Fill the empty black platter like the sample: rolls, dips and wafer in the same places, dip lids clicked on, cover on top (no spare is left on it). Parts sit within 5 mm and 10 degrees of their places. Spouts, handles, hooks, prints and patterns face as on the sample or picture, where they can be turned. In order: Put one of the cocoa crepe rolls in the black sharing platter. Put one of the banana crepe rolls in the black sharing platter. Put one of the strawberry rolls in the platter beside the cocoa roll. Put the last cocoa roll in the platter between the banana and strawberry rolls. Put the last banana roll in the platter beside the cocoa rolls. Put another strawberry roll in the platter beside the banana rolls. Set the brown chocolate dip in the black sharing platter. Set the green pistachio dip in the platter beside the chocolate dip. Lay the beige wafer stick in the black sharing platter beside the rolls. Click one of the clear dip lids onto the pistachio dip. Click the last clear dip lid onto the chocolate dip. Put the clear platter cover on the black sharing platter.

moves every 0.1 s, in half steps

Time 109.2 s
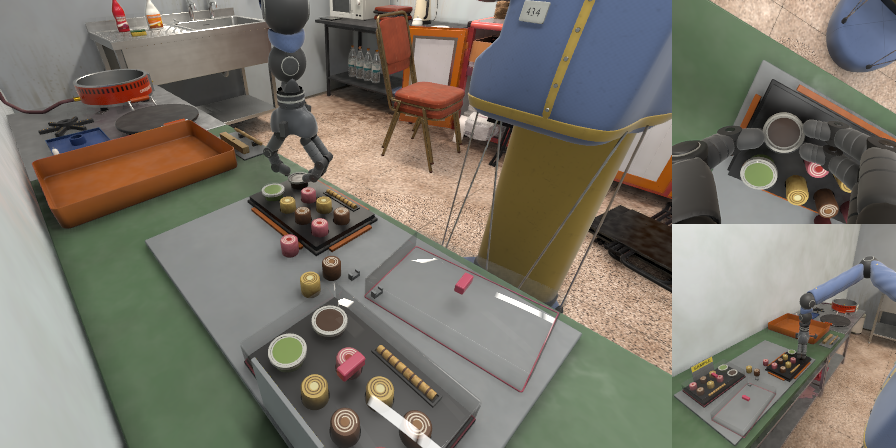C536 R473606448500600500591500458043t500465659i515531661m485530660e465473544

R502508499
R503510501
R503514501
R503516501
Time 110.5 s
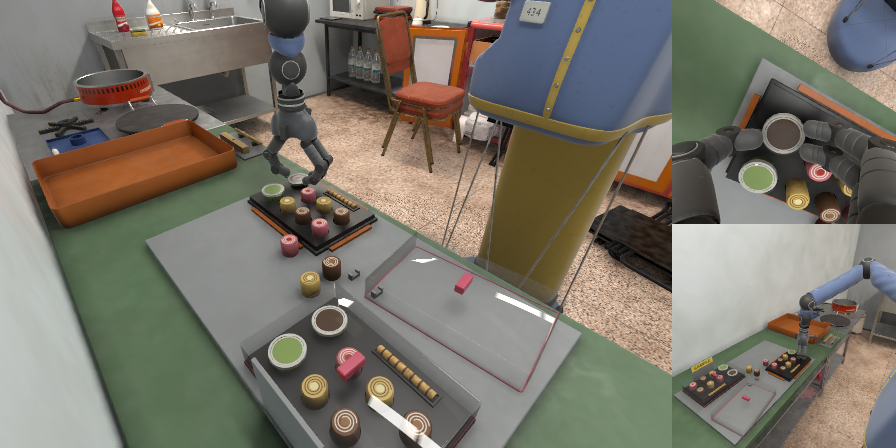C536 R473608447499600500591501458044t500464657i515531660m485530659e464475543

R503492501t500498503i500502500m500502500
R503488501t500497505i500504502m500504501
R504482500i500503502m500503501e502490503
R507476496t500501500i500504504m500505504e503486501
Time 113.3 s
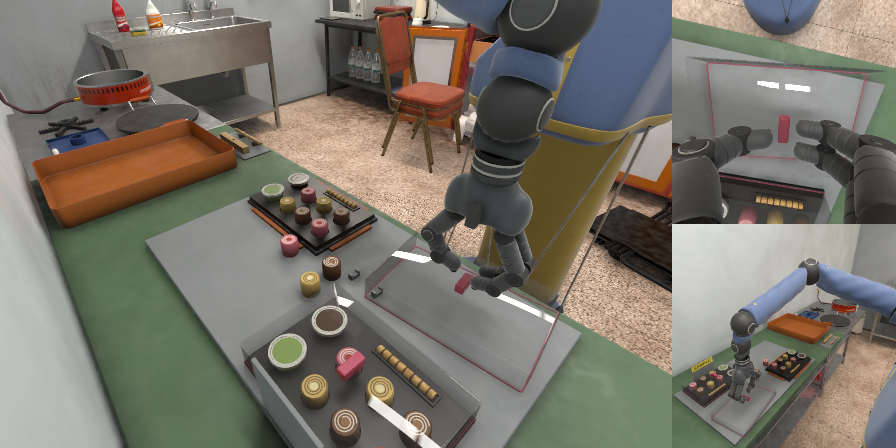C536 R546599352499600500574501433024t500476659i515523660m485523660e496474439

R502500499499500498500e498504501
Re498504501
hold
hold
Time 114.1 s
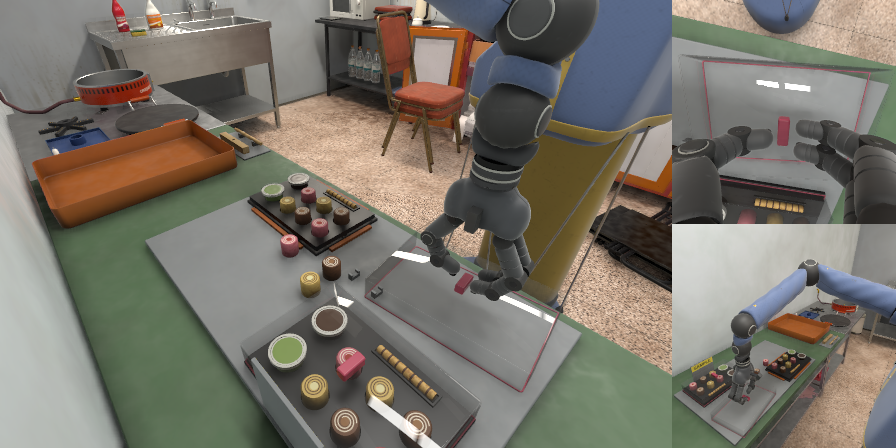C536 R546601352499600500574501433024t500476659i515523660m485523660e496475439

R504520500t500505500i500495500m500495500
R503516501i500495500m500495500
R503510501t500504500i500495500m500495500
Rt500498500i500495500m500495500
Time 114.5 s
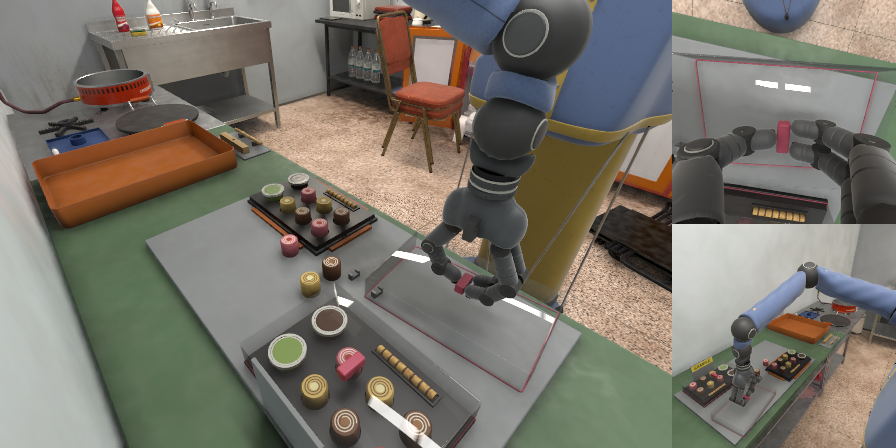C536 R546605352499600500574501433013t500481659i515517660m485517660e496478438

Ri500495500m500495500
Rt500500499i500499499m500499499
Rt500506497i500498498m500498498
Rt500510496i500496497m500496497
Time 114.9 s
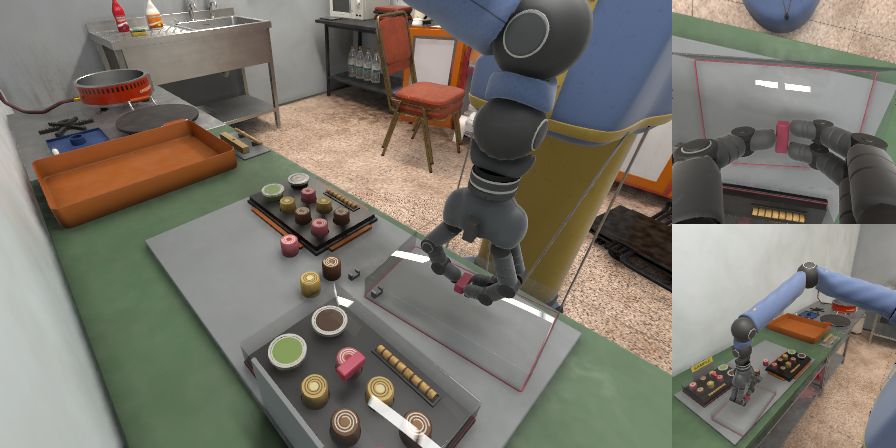C536 R546605352499600500574501433012t500480658i515515660m485515660e496478438

R502496499t500510496i500494497m500494497
R500488500t500509496i500492497m500493497
R499478503
R490454513500502500500i500492496m500492496
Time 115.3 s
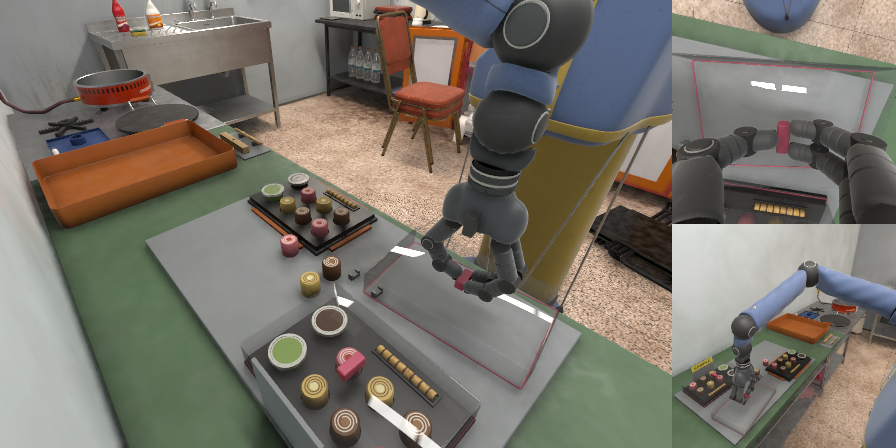C536 R546602352499600500574500433010t500482658i515515660m485515660e496477439

R477432528
R456428551500502500500e464450564
R440444570500504500500e455458579
R428468582500506500500e444478593
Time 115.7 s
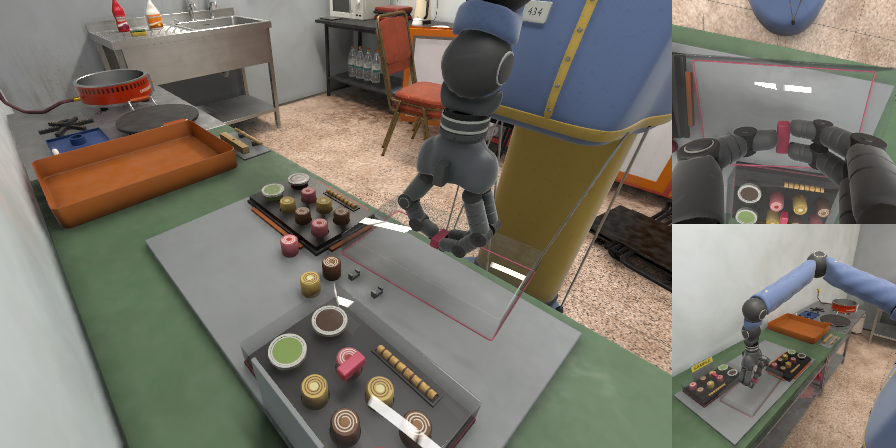C536 R535589364499600499573500431010t500482658i515515660m485515660e489467452

R422488588e444494596
R420496587502504499500e448498595
R421496586502506499500e454498594
R422498588503506501500e456500597
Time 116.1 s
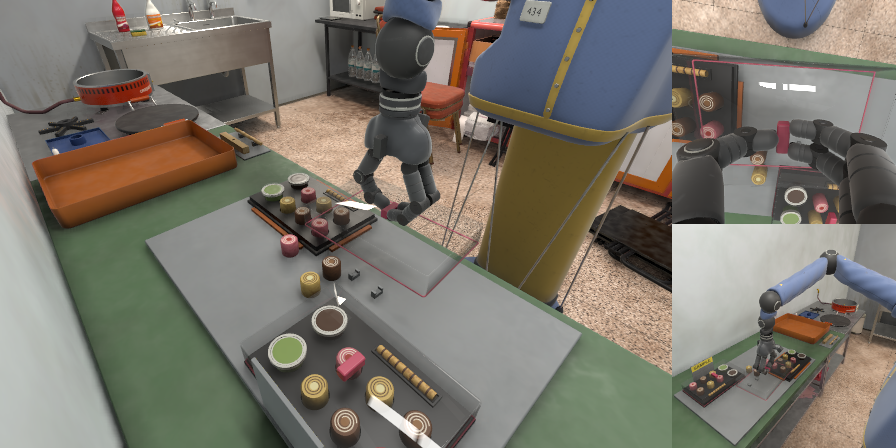C536 R518588384500600499570500429010t500482658i515515660m485515660e477465473

R423498589503504501500e460502600
R424498587502504499500e463504605
R422498588500504500500e469504606
R422498588501506502500e474504603
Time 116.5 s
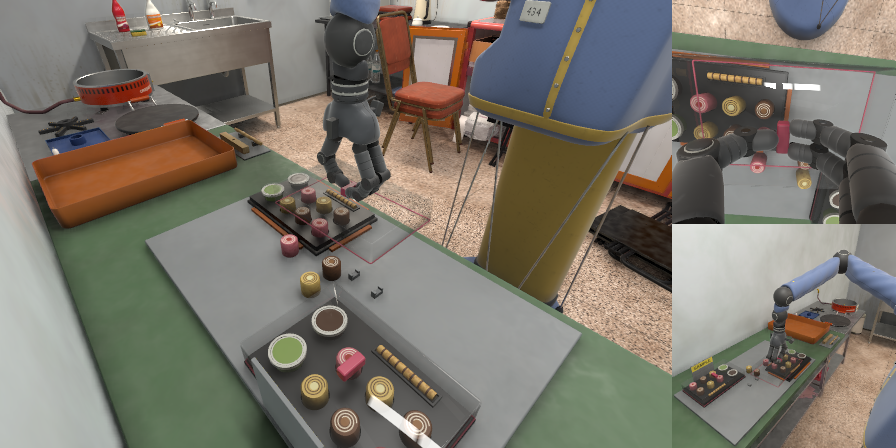C536 R501589403500600499568499427010t500482658i515515660m485515660e469466497

R421498586503506501500e478504602
R424500582503504501500e482508598
R430510578503504501500e486512588
R448526560e487522567
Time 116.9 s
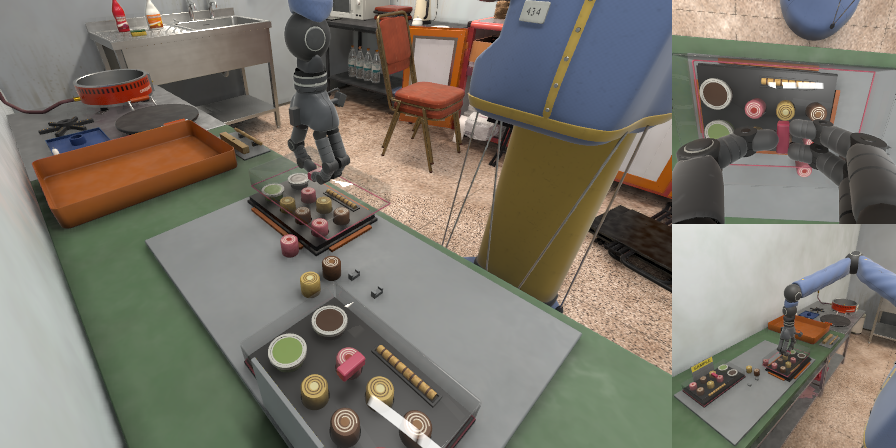C536 R485590421500600500565500424010t500482658i515515660m485515660e466467518

R465542543501502502500e489530540
R484540519e492526517
R494524506
R501508502
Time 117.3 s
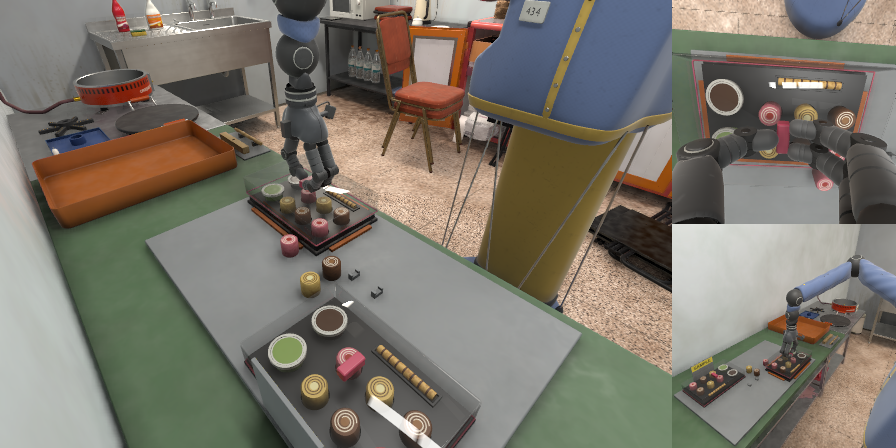C536 R481598425500600500565500424010t500482658i515515660m485515660e464471523

hold
hold
hold
R503500501
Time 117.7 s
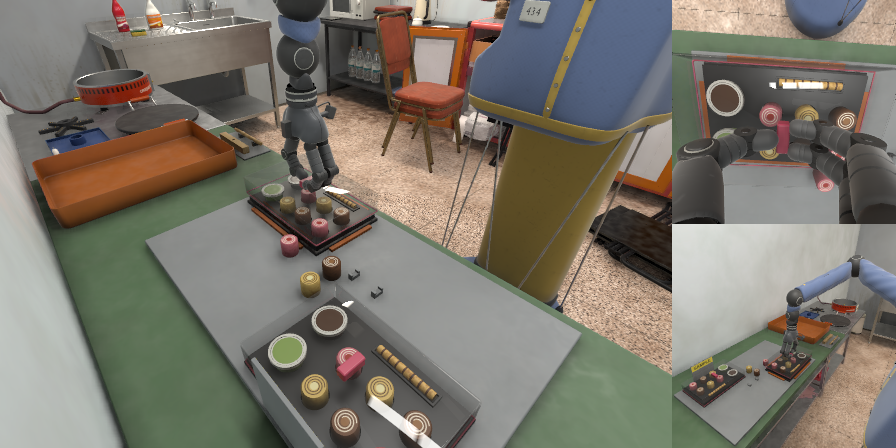C536 R481598425500600500565500424010t500482658i515515660m485515660e464472523

R503502501499502498500
R503504501497502499500
R503508501497500499500
R503512501
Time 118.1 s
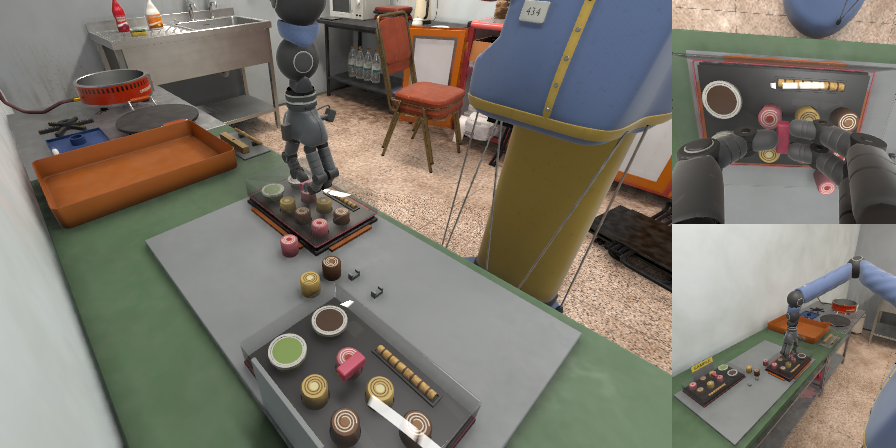C536 R481600425501600499564499423010t500482658i515515660m485515660e464473524

R502514499t500506498i500494497m500494497
R502512499t500502499i500498499m500498499
R502508499t500499500i500501500m500501500
Rt500498500i500502500m500502500
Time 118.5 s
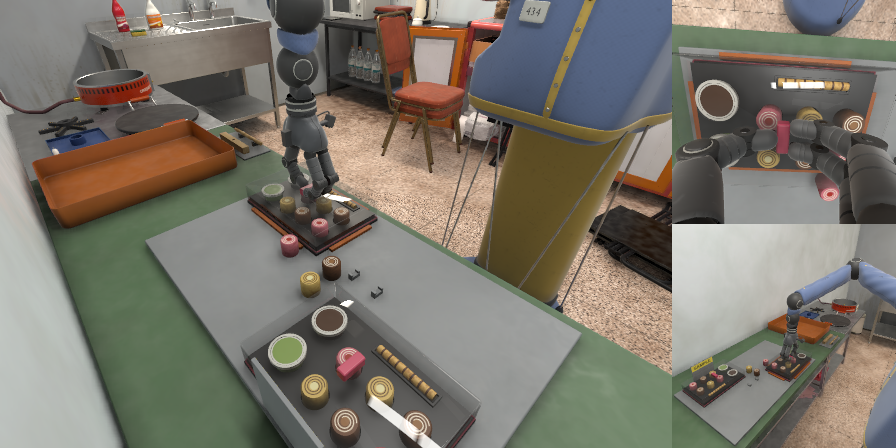C536 R481603425501600499564499424012t500481658i515516660m485516660e463475524

Rt500497500i500503500m500503500
Rt500497500i500503500m500503500
Rt500497500i500503500m500503500
Rt500499500i500503500m500503500
hold
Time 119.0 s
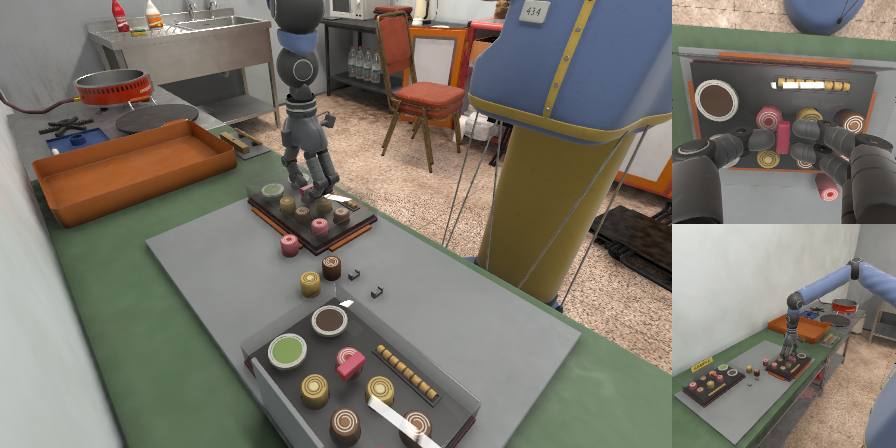C536 R481603425501600499564499423019t500477658i515519660m485520660e463475524

R503492501
R504482500
R509460504498500504500t500500501
R515438509494500506500t500496501i500504500m500504500e507468531
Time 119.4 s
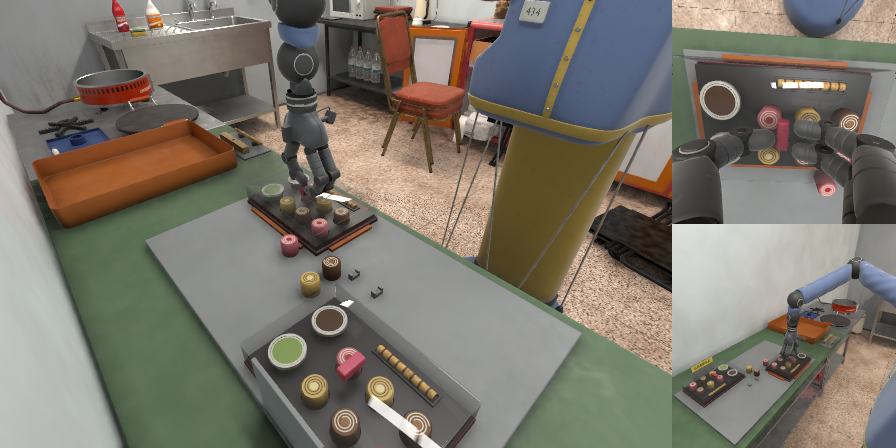C536 R481599426500600498564499423020t500478658i515521660m485521660e464473525

R524424520490500513500t500490501i500510500m500510500e512454547
R535420530485500518500i500510500
R539424533486500520500m500507500
R534432528488502519500
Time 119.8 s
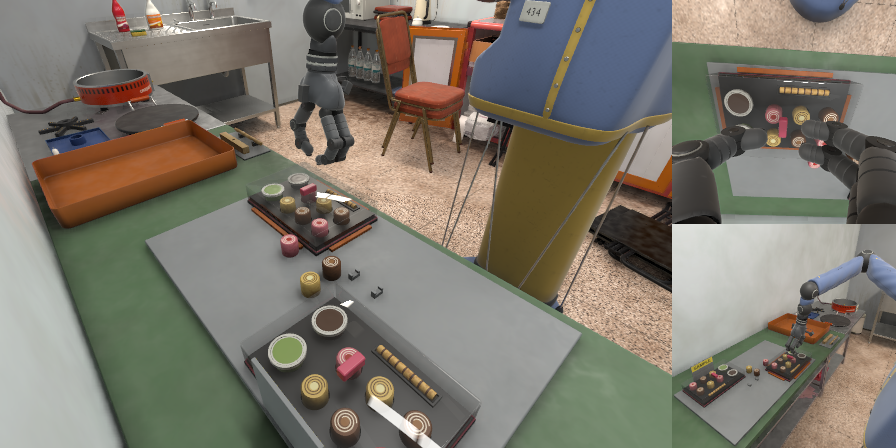C536 R487583431488599488564499424039t500468659i515530660m485530660e467464537

R525454518491502512500
R514474508496500505500
hold
hold
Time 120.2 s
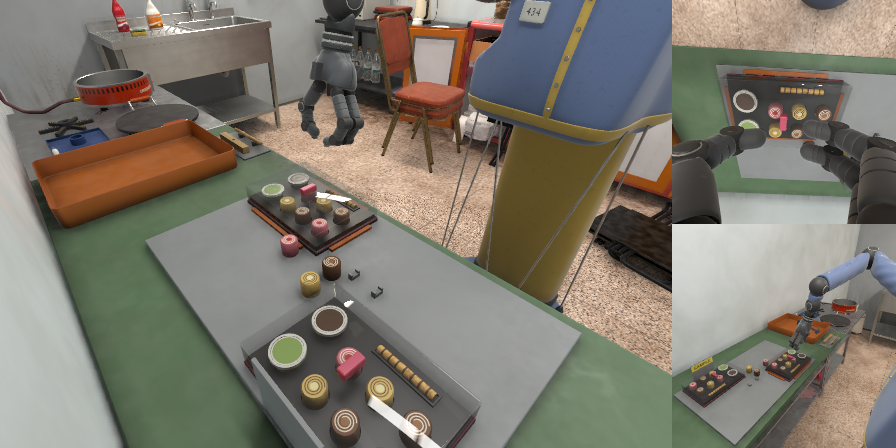C536 R490577433482597484564500423041t500467659i515531660m485531660e468460541

hold
R504496500
hold
hold
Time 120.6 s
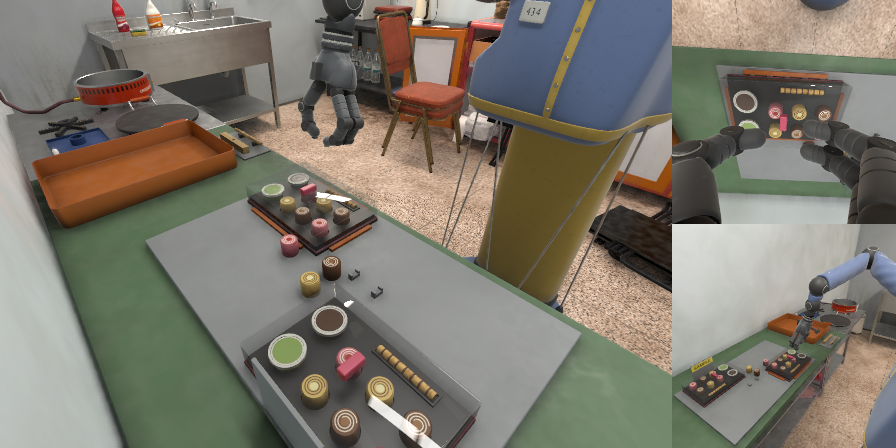C536 R490577433482597485564500423041t500467659i515531660m485531660e468460541

hold
hold
hold
hold
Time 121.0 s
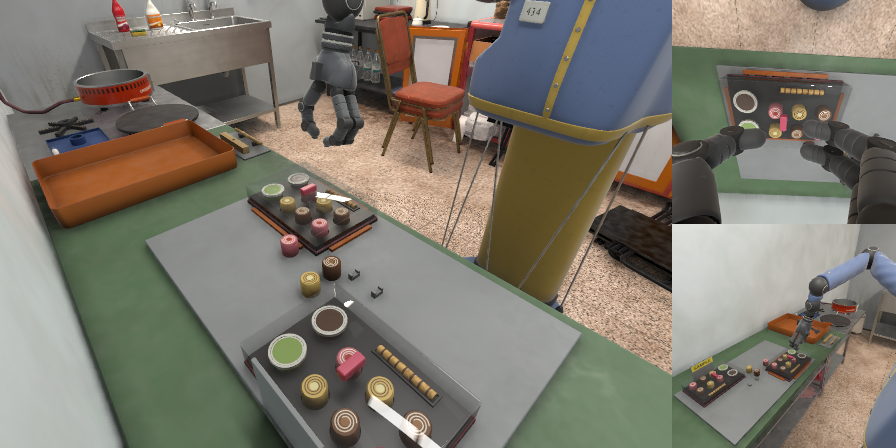C536 R490577433482597485564500423041t500467659i515531660m485531660e468460540

hold
hold
hold
hold
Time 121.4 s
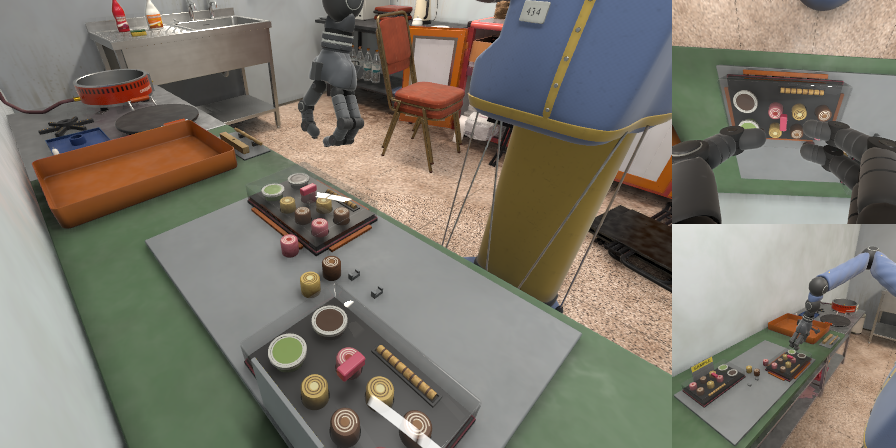C536 R490577433482597485564500423041t500467659i515531660m485531660e468460540

done
